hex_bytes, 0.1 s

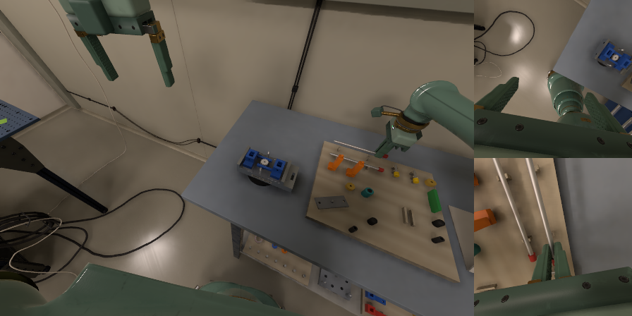R 494 454 383, 0 100 0, 44 0 90, 7. L -186 157 324, 0 100 0, 98 0 -19, 110. Base. Camera 515, 0 78 62, 100 0 0

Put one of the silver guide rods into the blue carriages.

800800800800800800FFF800800800800800800000800800800
